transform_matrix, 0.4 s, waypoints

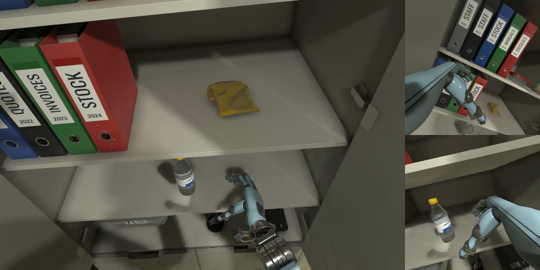R 500 -200 1117, 29 74 -61, 95 -30 9, 108, tips 16 23 126, 24 155 128, 7 156 127, -12 156 122, -28 156 103. L 321 208 1640, 26 -89 -37, -96 -22 -15, 108, tips 16 -23 126, 25 -155 127, 7 -155 127, -11 -156 122, -28 -156 103. Camera 83 -178 1826, 70 5 -72, -2 -100 -9
right matrix: 0.120 0.949 0.293 0.500 0.606 -0.304 0.735 -0.200 0.786 0.090 -0.611 1.117; gripper: 0.108; thumb: 0.016 0.023 0.126; index: 0.024 0.155 0.128; middle: 0.007 0.156 0.127; ring: -0.012 0.156 0.122; little: -0.028 0.156 0.103
left matrix: -0.059 -0.964 0.259 0.321 -0.395 -0.216 -0.893 0.208 0.917 -0.155 -0.369 1.640; gripper: 0.108; thumb: 0.016 -0.023 0.126; index: 0.025 -0.155 0.127; middle: 0.007 -0.155 0.127; ring: -0.011 -0.156 0.122; little: -0.028 -0.156 0.103

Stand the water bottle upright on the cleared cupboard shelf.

done
